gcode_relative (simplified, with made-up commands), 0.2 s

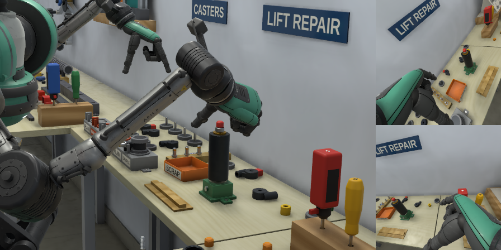R 539 -183 275, -20 68 -70, 97 25 -3, 72, tips 15 -12 123, 15 105 124, 6 44 75, -10 40 66, -21 39 60. L 361 369 292, 4 -11 -99, -99 10 -5, 72, tips 15 12 123, 15 -105 124, 6 -44 74, -10 -40 66, -22 -39 60. Camera 444 -1297 535, 2 97 -23, 100 -1 2

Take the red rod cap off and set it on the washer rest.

T1 G91 G1 X8.9 Y74.6 Z9.0 A-0.2 B1.3 C4.2 S71.6
T2 G91 G1 X0.0 Y0.0 Z0.0 A0.0 B0.0 C0.0 S71.6
